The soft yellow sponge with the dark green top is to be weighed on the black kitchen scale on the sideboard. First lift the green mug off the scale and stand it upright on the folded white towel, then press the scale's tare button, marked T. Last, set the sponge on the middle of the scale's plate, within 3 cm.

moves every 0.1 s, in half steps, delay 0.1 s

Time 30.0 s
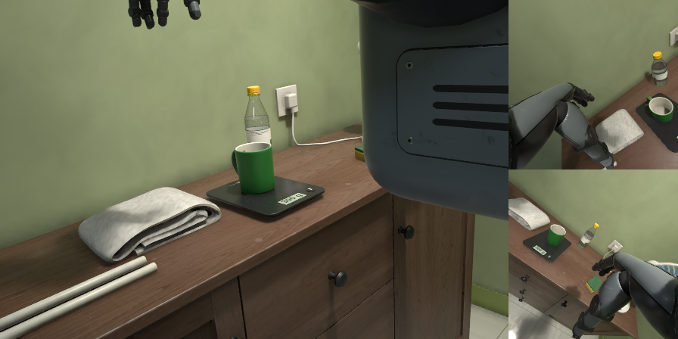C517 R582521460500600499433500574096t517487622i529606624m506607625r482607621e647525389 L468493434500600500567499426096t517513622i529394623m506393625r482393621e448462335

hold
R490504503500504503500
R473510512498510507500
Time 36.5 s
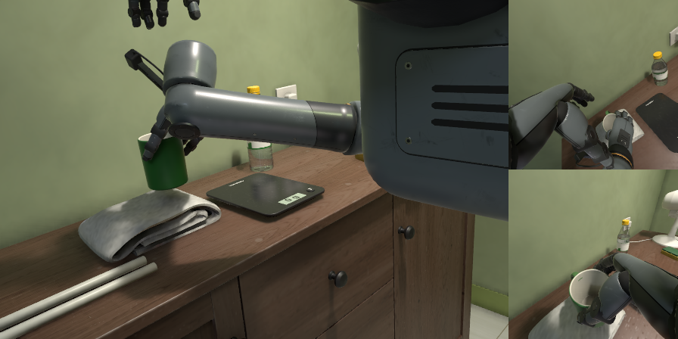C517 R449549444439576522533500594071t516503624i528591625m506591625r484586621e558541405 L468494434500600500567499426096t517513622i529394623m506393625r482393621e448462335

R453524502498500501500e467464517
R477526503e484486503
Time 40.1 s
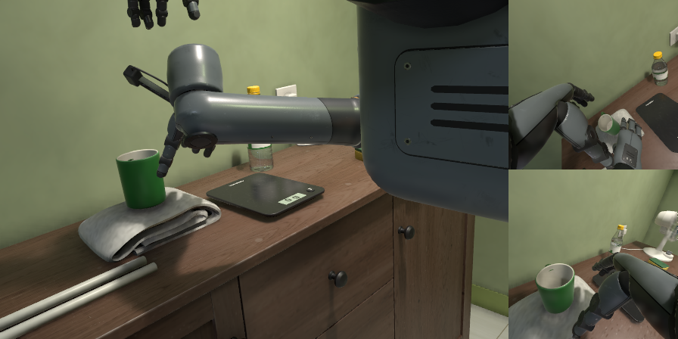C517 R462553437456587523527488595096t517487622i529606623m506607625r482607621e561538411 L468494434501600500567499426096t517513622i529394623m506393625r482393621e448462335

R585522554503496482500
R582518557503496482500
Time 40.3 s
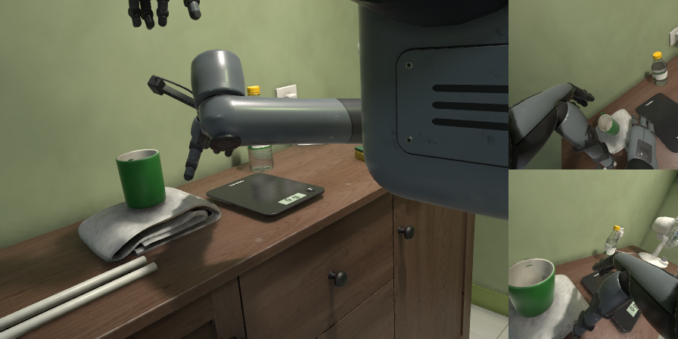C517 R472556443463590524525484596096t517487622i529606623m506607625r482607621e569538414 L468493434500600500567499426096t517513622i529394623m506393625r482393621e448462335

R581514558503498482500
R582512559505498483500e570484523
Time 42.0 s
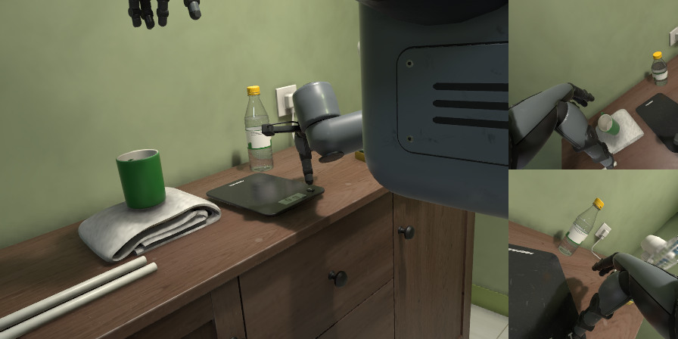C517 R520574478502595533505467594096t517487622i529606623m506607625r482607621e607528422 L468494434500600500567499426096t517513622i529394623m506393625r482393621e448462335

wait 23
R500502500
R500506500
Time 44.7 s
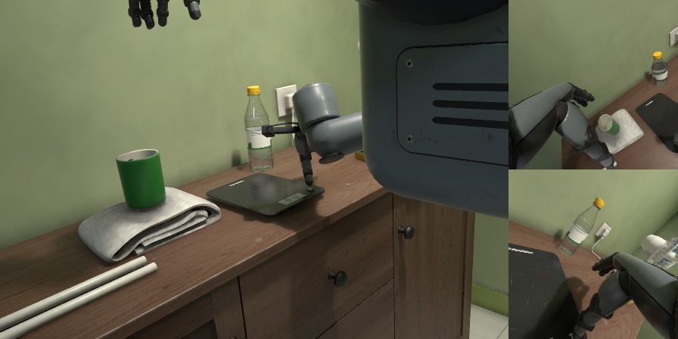C517 R520575478502595533505467594096t517487622i529606623m506607625r482607621e607529421 L468493434500600500567499426096t517513622i529394623m506393625r482393621e448462335

R500508500
R500510500
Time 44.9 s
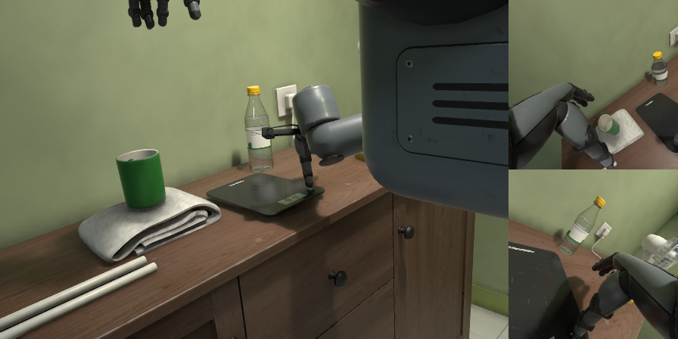C517 R520575478502595533505467594096t517487622i529606623m506607625r482607621e607529421 L468493434500600500567499426096t517513622i529394623m506393625r482393621e448462335

R499510498
R499510498
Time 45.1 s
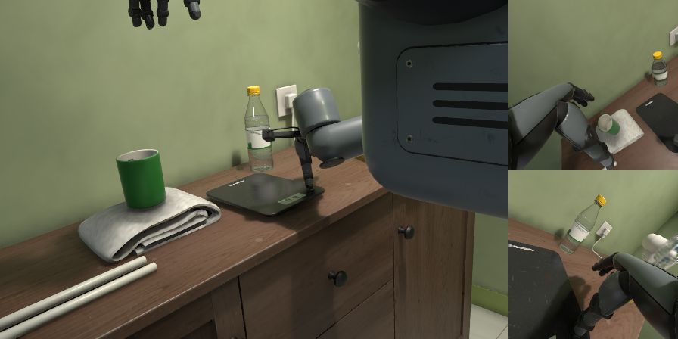C517 R520577478502594533505467594096t517487622i529606623m506607625r482607621e607529421 L468493434500600500567499426096t517513622i529394623m506393625r482393621e448462335

R500510500
R500500500
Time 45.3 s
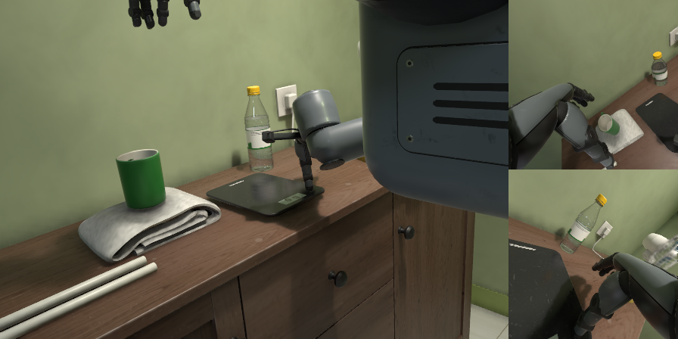C517 R520577478502595533505467594096t517487622i529606623m506607625r482607621e607530421 L468493434500600500567500426096t517513622i529394623m506393625r482393621e448462335

hold
Rt500499500
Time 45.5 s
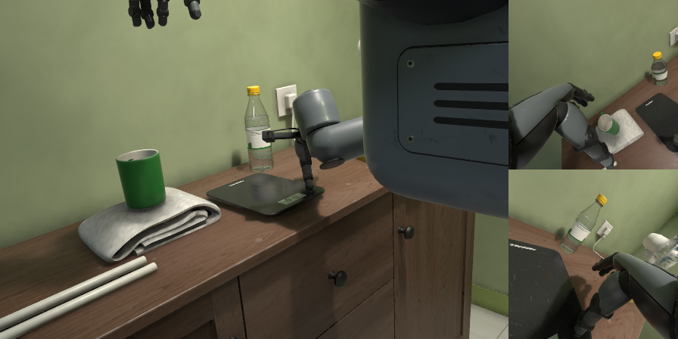C517 R520577478502595532505468595096t517488622i529606623m506607625r482607621e607530421 L468493434500600500567500426096t517513622i529394623m506393625r482393621e448462335

hold
hold
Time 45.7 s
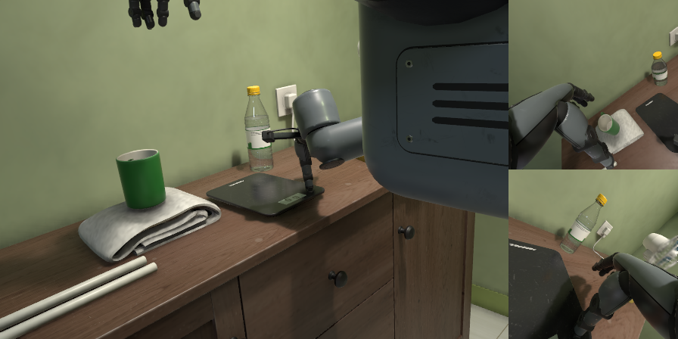C517 R520577478502595532505468595096t517487622i529606623m506607625r482607621e607530421 L468494434500600500567499426096t517513622i529394623m506393625r482393621e448462335

hold
R500498500500502500500t500501500i500497501m500499500
R503484500500508503500t500502501i500496502r500496500
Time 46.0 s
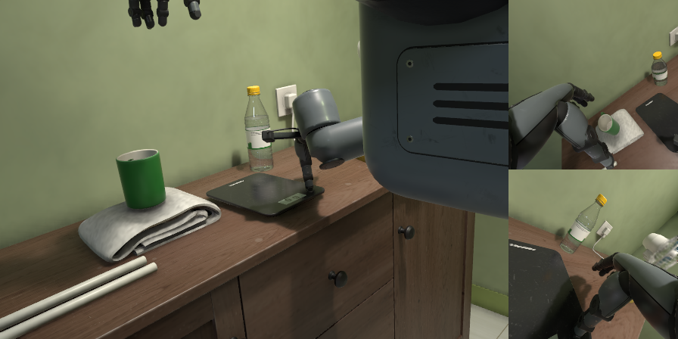C517 R520577478502595532505468594096t517487622i529606623m506607625r482607621e607530421 L468493434500600500567499426096t517513622i529394623m506393625r482393621e448462335

R507468505498514507500t500507502i499494502m500498500
R520458515496524508500t500503501i500499501m500496500
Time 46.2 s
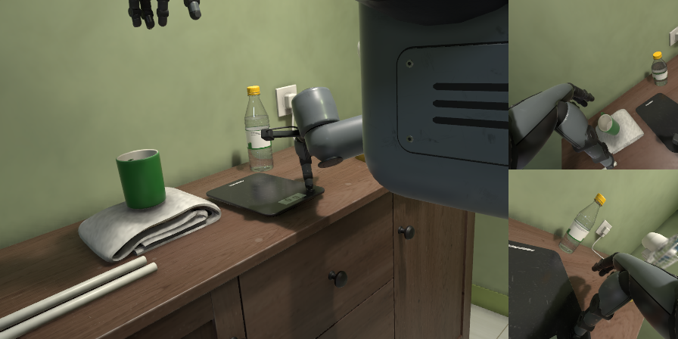C517 R520576478502595532508468594096t517488622i529604624m506607625r482606621e606530421 L468494434500600500567499426096t517513622i529394623m506393625r482393621e448462335

R534458526495530509500m500497500
R551472541494532512500
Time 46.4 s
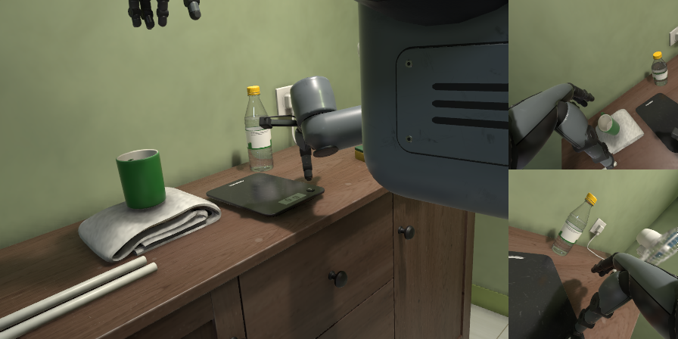C517 R522571479501595530517470594094t517492623i528601625m506605625r482603621e606530421 L468493434500600500567499426096t517513622i529394623m506393625r482393621e448462335

R566490552494534512500e518490500
R572496557494534512500
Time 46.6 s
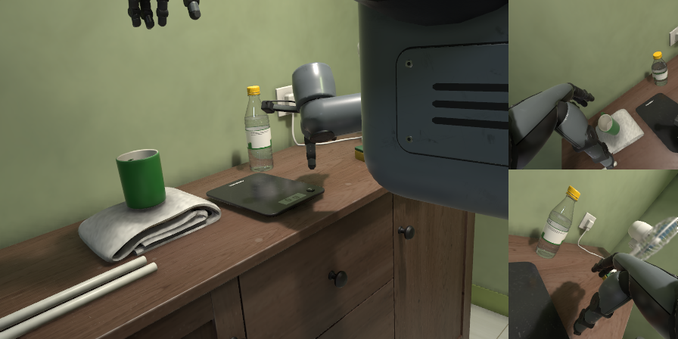C517 R527568483500596528530473592095t517491623i529602625m506603625r482603621e607529421 L468493434500600500567499426096t517513622i529394623m506393625r482393621e448462335

R574496559494534512500
R574496559494534512500
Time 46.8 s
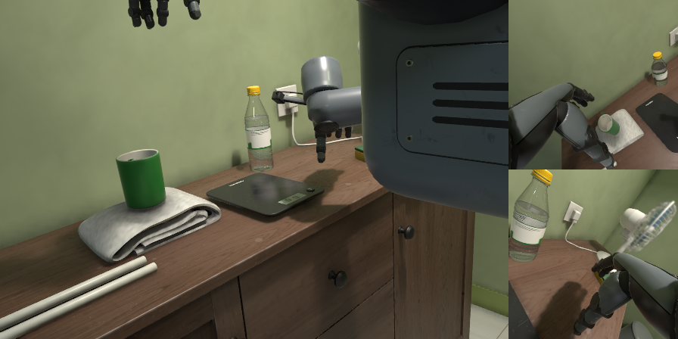C517 R535568490499597526543477587095t517491623i529603624m506603625r482603621e609528421 L468493434500600500567499426096t517513622i529394623m506393625r482393621e448462335

R571498556494534512500
R571498556494534512500e507490505
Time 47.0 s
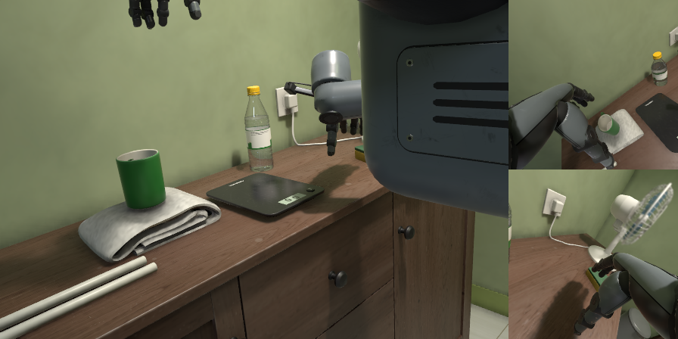C517 R544567496497597523555482581095t517491623i529603624m506603625r482603621e611528421 L468493434500600500567499426096t517513622i529394623m506393625r482393621e448462335

R571498558494534512500e502486509
R572498560494532512500
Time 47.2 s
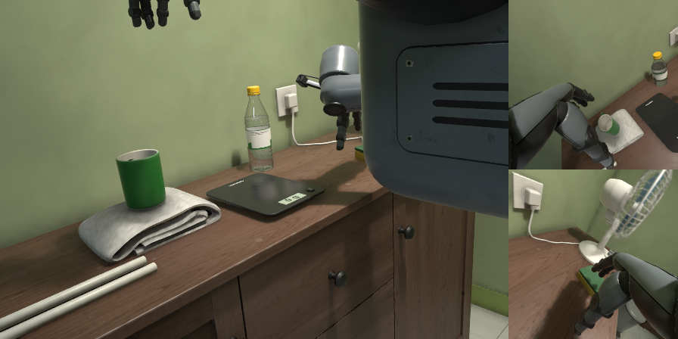C517 R551567502496598521566487574095t517491623i529603624m506603625r482603621e612527421 L468494434500600500567499426096t517513622i529394623m506393625r482393621e448462335

R570504554494530512500
R554510541495528509500
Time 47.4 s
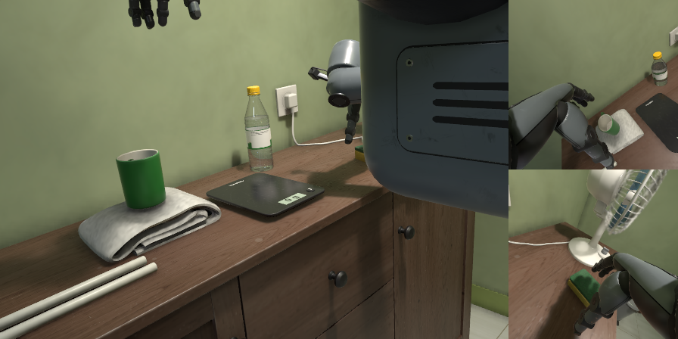C517 R559567509493598520575492565095t517491623i529603624m506603625r482603621e611526422 L468493434500600500567500426096t517513622i529394623m506393625r482393621e448462335

R531516526498522507500
R514516511499516506500
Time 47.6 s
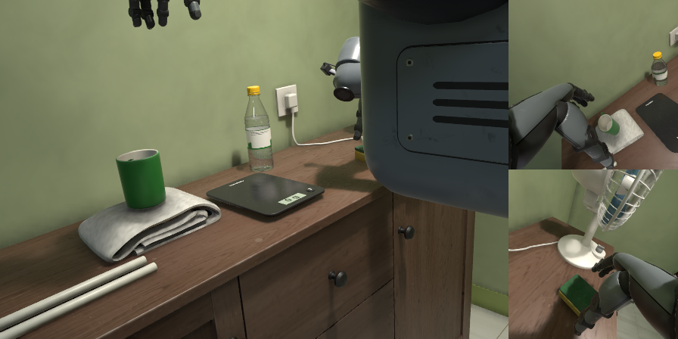C517 R566568514491598518582497557095t517491623i529603624m506603625r482603621e610525423 L468493434500600500567500426096t517513622i529394623m506393625r482393621e448462335

R505512503498510504500
R501506502498506501500
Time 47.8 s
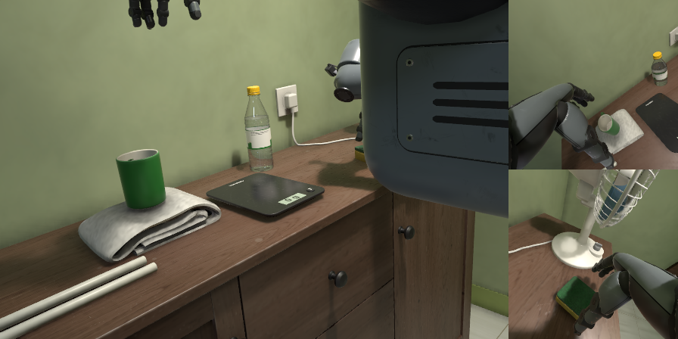C517 R568570515490598518586499551095t517491623i529603624m506603625r482603621e608526423 L468494434500600500567499426096t517513622i529394623m506393625r482393621e448462335

hold
hold
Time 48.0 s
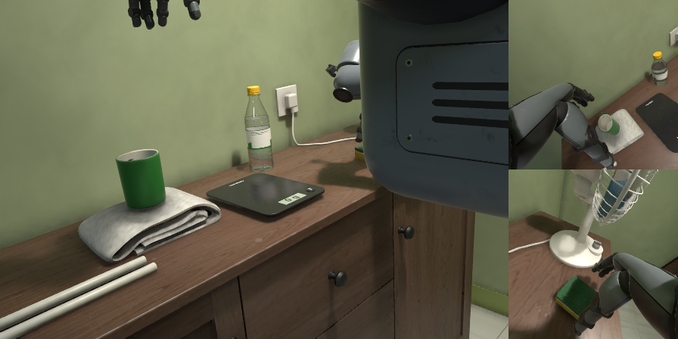C517 R568571516490598518587500549095t517491623i529603624m506603625r482603621e607526423 L468493434500600500567499426096t517513622i529394623m506393625r482393621e448462335

hold
R502516499t500505501i499493501m500495500r500495500
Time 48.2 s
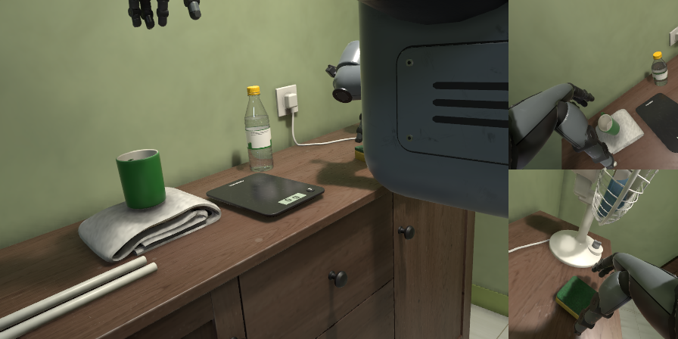C517 R568571516490598518587500549095t517491623i529603624m506603625r482603621e607526423 L468493434500600500567499426096t517513622i529394623m506393625r482393621e448462335

R502534499503498500500t500511501i499488501m500489500r501490500
R500544500i499488500m500488500r501489500
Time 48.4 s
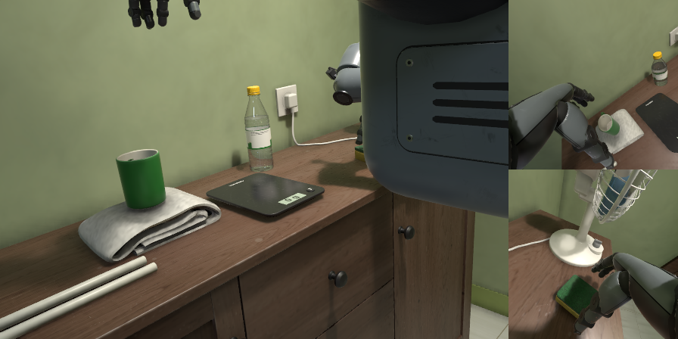C517 R568574515490598518587500549091t517493623i528599625m506601625r483600621e607527423 L468493434500600500567499426096t517513622i529394623m506393625r482393621e448462335

R500542500t500508500i499491499m500488500r501489500
R499534498i499491499m500488500r501489500
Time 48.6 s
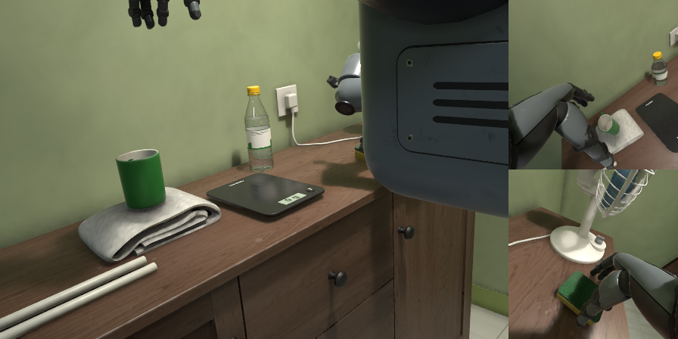C517 R568579516490598519587500549075t517500624i528590625m506593625r483593621e607528422 L468493434500600500567499426096t517513622i529394623m506393625r482393621e448462335

R499526498t500499499i500496500m500490500r501490500
R502514499t500487497i499494500m500495500r500496500
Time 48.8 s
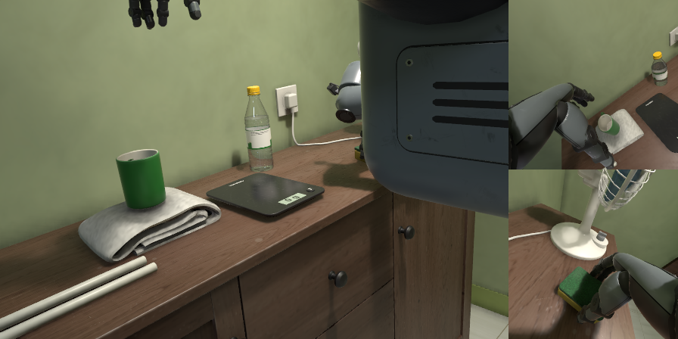C517 R568582515490598519587500550065t517504625i527586624m506585625r484586621e606529421 L468494434500600500567499426096t517513622i529394623m506393625r482393621e448462335

Rt500497500i500497501m500499500r501494500
R500502500t500505501i500494500m500499500r500495500
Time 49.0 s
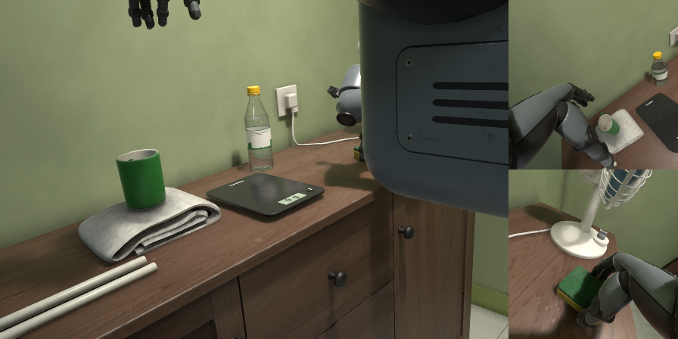C517 R568583515490598519587500550069t517497624i527584625m506582625r484583621e605530421 L468493434500600500567499426096t517513622i529394623m506393625r482393621e448462335

Rt500506500i500498500r500499500
Rt500509500
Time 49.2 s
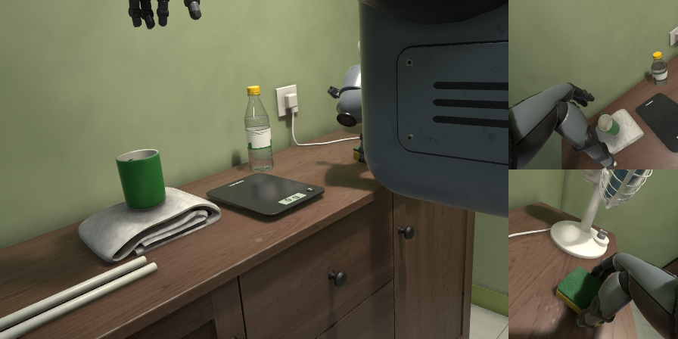C517 R568584516490598519587500550065t517500624i527582625m506582625r485579621e605530421 L468493434500600500567499426096t517513622i529394623m506393625r482393621e448462335

R500494500t500508499e504492505
R499474498500498500500t500510500e512488506
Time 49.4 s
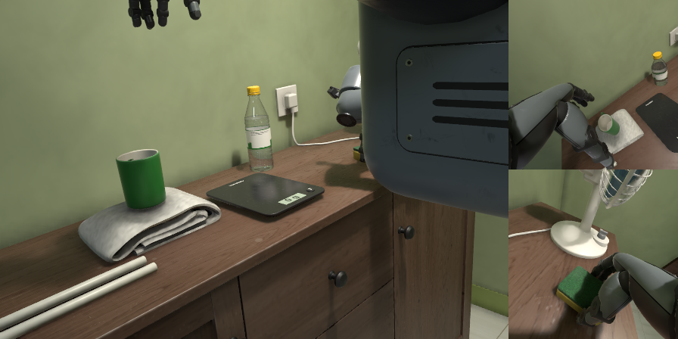C517 R568584515490598519587500550062t517503624i527582625m506582625r484581621e605530421 L468493434500600500567499426096t517513622i529394623m506393625r482393621e448462335

R495452497500492500500t501500500i500498500m500498500r500497500
R473440483500486500500t500505500i499493499m500495499r501492500
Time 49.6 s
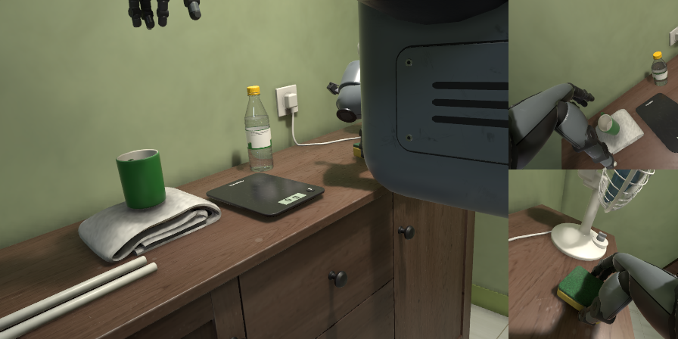C517 R568580515489598519586500551059t517507624i527582625m506582625r484581621e606529422 L468494434500600500567499426096t517513622i529394623m506393625r482393621e448462335

R449436469500482500500t501510500i499490499m500494499
R425458455500482500500t500513500m500494499
